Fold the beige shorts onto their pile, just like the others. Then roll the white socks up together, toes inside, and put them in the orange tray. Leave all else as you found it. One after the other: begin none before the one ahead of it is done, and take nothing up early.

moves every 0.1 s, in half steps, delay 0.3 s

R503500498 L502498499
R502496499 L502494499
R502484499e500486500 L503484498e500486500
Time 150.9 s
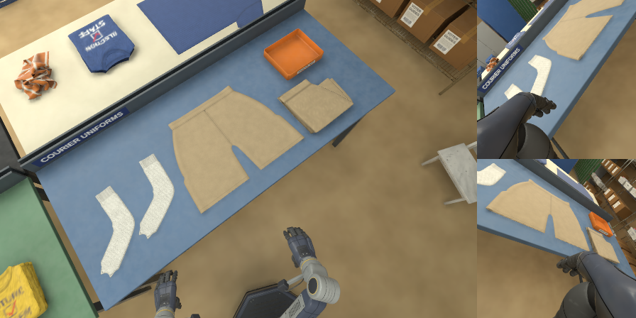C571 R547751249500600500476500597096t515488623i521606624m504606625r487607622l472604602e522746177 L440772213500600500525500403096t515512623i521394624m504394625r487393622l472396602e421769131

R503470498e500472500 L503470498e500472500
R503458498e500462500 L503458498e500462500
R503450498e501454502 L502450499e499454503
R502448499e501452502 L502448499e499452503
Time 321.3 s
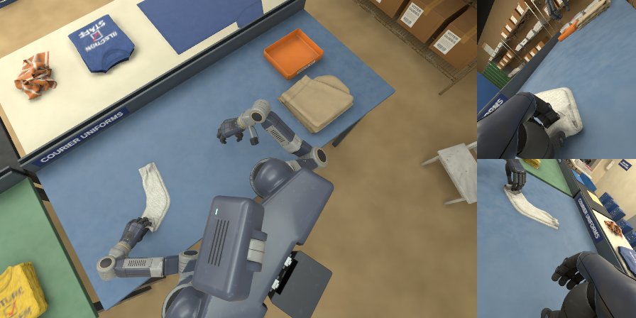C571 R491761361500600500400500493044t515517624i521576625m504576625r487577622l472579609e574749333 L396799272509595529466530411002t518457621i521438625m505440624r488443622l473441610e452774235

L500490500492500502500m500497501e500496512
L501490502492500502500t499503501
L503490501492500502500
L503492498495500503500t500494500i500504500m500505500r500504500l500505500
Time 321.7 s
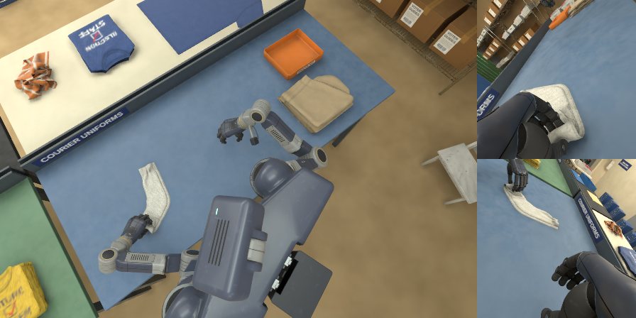C571 R491761361500600500400500493044t515517624i521576625m504576625r487577622l472579609e574749333 L396798273504599516465517408023t515472624i521434625m504434625r488434622l473433610e453774236

L501496497
L500500496502500499500t500493500m500506500r500506500l500505500
L500500496503500498500t500495500i500504500m500505500r500505500l500504500
L501498497i500504500
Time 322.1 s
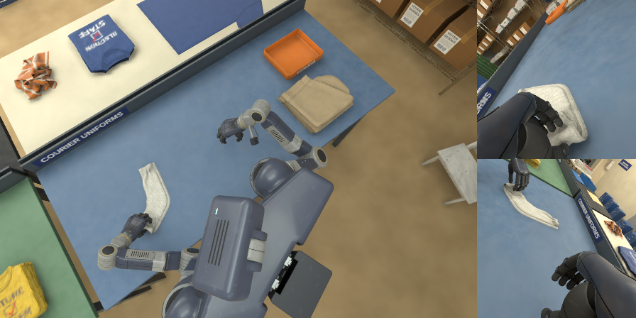C571 R491761361500600500400500493044t515517624i521576625m504576625r487577622l472579609e574749333 L396796273502599512465511407021t515471625i521435625m504436626r488436622l473434610e453773237

Li500504500
Lt501491497i500503499m500503499r500504500l500505500
Lt502481493i500508497m500506497r500504500l500505500
Lt503475490i499511496m501508497
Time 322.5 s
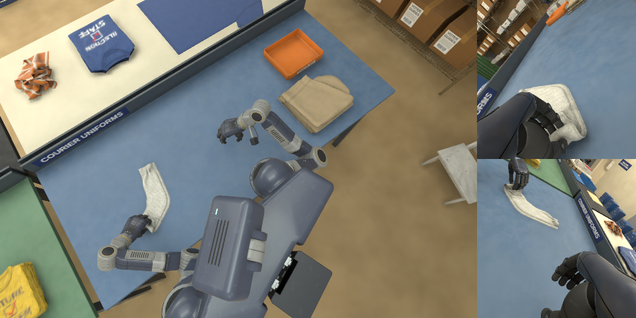C571 R491761361500600500400500493044t515517624i521576625m504576625r487577622l472579609e574749333 L396796273503599513465513407011t515466625i521439625m504441626r488441622l473438610e452773237

Lr500502499
hold
Li500512496r500502500l500501500
Lt502479491m500507497l500502500
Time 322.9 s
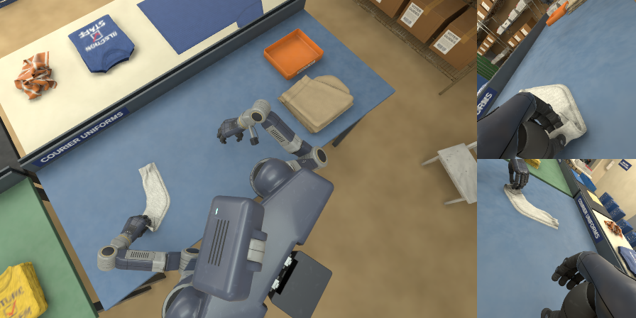C571 R491761361500600500400500493044t515517624i521576625m504576625r487577622l472579609e574749333 L396796273503599513465513407002t515460623i520441625m505443625r488446621l473444610e452773237

Lm500508497
Lr500501500
Lt502478490i499513495
L502494499495500503500
L501490502487500505500
L503486505481500507500
L503484505479500508500l500501500
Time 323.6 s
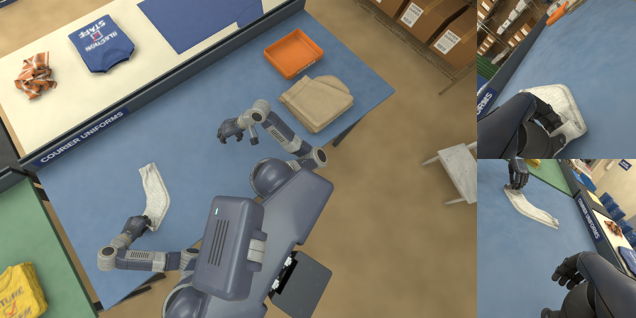C571 R491761361500600500400500493044t515517624i521576625m504576625r487577622l472579609e574749333 L396796273502599511465511407002t516459623i521441625m504443626r488448622l472445610e452773237

L503484505477500509500
L504486507476500510500
L505486509474500511500r500501500
L505486509471500510500
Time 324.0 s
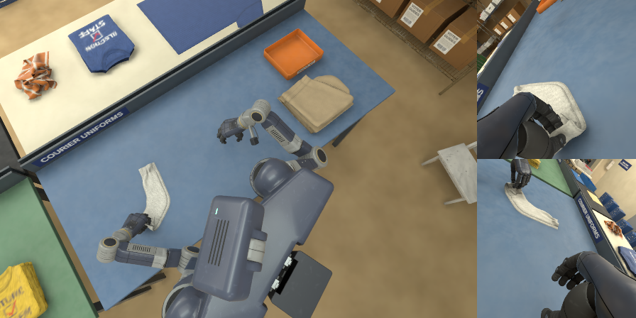C571 R491761361500600500400500493044t515517624i521576625m504576625r487577622l472579609e574749333 L396793274497600498465497406002t516460623i521442625m504444625r488448622l472446610e452773238

L505488509471500510500
L504488511469500511500
L505488513469500511500e502486531
L505490513469500511500e519478549
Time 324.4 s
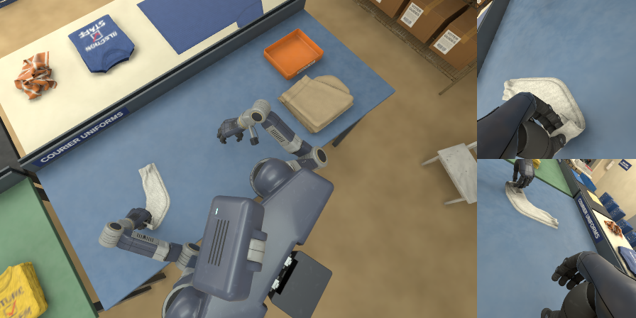C571 R491761361500600500400500493044t515517624i521576625m504576625r487577622l472579609e574749333 L397790275488596475466472410002t515460623i521442625m504444625r488448622l472446610e451771242

L507494512469500511500e521480543
L507496512469500514500e511486526
L506498510470500513500
L506500510471500510500
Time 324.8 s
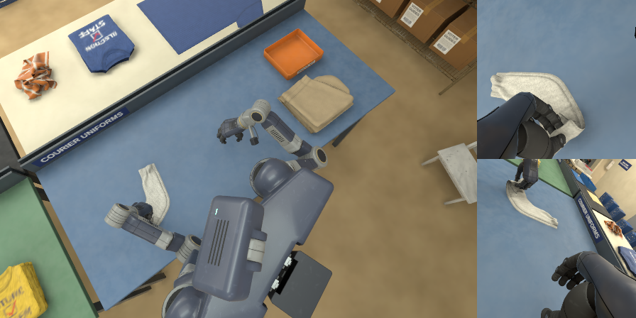C571 R491761361500600500400500493044t515517624i521576625m504576625r487577622l472579609e574749333 L398788277482588456469452418001t515459623i521442625m504444625r488448622l472446610e452768248

L505502509473500509500
L505500509476502510500
L505500509477502509500
L504502507477500509500e505488516
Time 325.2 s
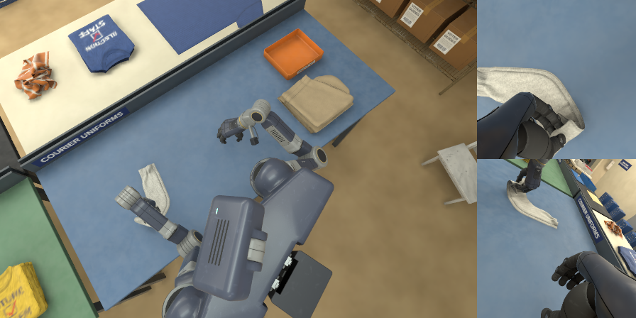C571 R491761361500600500400500493044t515517624i521576625m504576625r487577622l472579609e574749333 L399787280474572435475430433001t515459623i521442625m504444625r488448622l472446610e453765253

L503502505482500508500
L503502505485500506500
L503500501490500503500
hold
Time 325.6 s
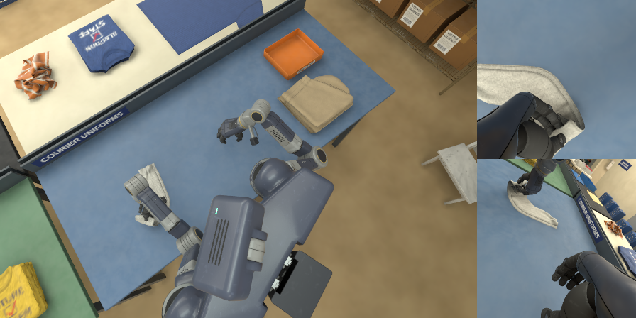C571 R491761361500600500400500493044t515517624i521576625m504576625r487577622l472579609e574749333 L399787281470559425479419445001t515459623i521442625m504444625r488448622l472446610e454764255

hold
hold
L501500502495500503500
L502500503487500505500
L503500505481500507500e503488517
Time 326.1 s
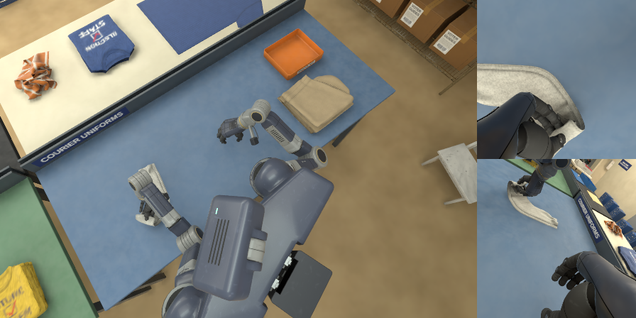C571 R491761361500600500400500493044t515517624i521576625m504576625r487577622l472579609e574749333 L400787282468554422481416449001t515459623i521442625m504444625r488448622l472446610e454763256

L503502505477498509500
L504502507476500510500
L503502505473500509500e498482520
L503504505473500509500
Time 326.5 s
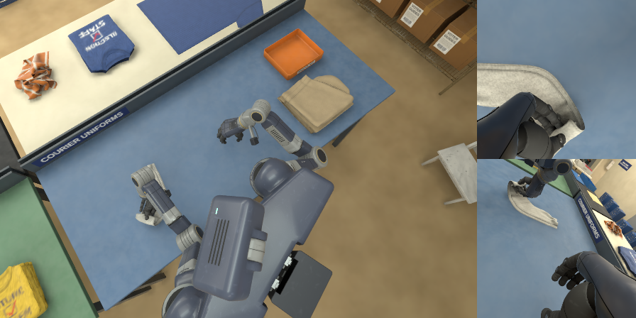C571 R491761361500600500400500493044t515517624i521576625m504576625r487577622l472579609e574749333 L400787283466544417485410459001t515459623i521442625m504444625r488448622l472446610e454760259

L505504504472500512500
L504506502469500514500
L501506502468500512500
L501506502473500509500
